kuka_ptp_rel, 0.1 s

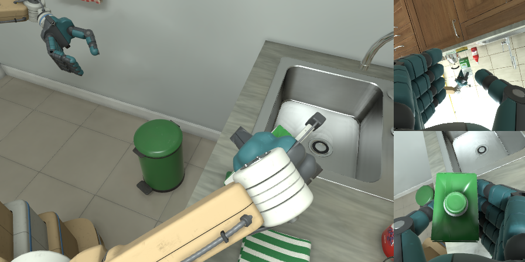R joints 48 32 65 60 -82 74, 750 -257 1038, 45 52 -72, 45 -84 -32, 55, tips 0 -47 180, 43 34 183, 14 34 183, -14 34 183, -43 34 183. L joints -5 57 75 -48 74 -25, 442 424 921, 42 -84 -35, 90 34 26, 57, tips 0 43 180, 43 -40 183, 14 -40 183, -14 -40 183, -43 -40 183. Torso joints 554. Camera 477 -531 1550, 24 60 -76, 93 -38 0

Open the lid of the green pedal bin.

R: PTP_REL {A1 -1.79, A2 -0.11, A3 2.29, A4 1.40, A5 0.13, A6 3.95}
R: GRIP(39.7)
L: PTP_REL {A1 -0.97, A2 -1.36, A3 0.05, A4 1.40, A5 -1.98, A6 0.99}
L: GRIP(45.3)
L: SET_thumb({thumb_x 0.0, thumb_y -5.9, thumb_z -0.3})
L: SET_index({index_x 0.0, index_y 2.2, index_z 0.0})
L: SET_middle({middle_x 0.0, middle_y 2.2, middle_z 0.0})
L: SET_ring({ring_x 0.0, ring_y 2.2, ring_z 0.0})
L: SET_little({little_x 0.0, little_y 2.2, little_z 0.0})
